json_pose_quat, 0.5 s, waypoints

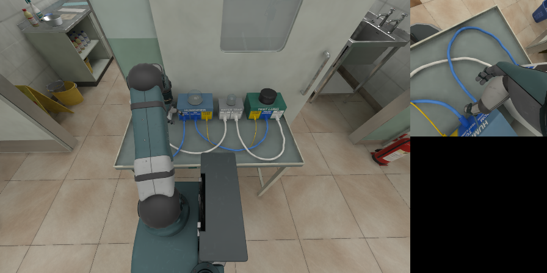R 110 -552 164, -59 -13 -80, 78 18 -60, 65, tips 15 7 124, 24 87 126, 6 87 126. Base. Head -90 54. Camera -60 100 884, 0 -58 -81, -100 0 0
{"arm": {"position": [0.110, -0.552, 0.164], "rotation": [0.201, -0.591, -0.742, 0.245], "gripper": 0.065, "thumb": [0.015, 0.007, 0.124], "index": [0.024, 0.087, 0.126], "middle": [0.006, 0.087, 0.126]}, "base": [0.000, 0.000, 0.000], "head": [-1.570, 0.949]}

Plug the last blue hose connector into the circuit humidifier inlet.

{"arm": {"position": [0.110, -0.546, 0.172], "rotation": [0.203, -0.591, -0.742, 0.243], "index": [0.024, 0.086, 0.126]}, "head": [-1.567, 0.949]}
